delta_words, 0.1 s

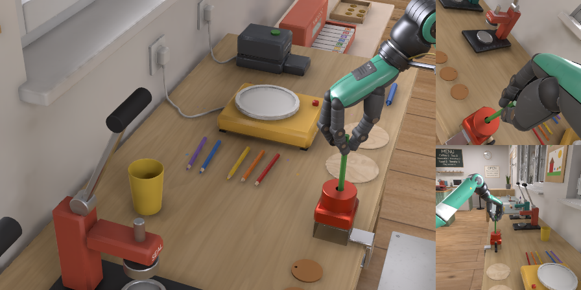R 258 671 1036, 0 100 0, -99 0 -15, 0, tips 21 48 153, 33 67 154, 9 68 154. Camera 887, 1 55 84, 100 -2 0

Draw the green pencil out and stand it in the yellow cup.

R up 20 near 1 tipaway 0t500504499i500497499m500499499
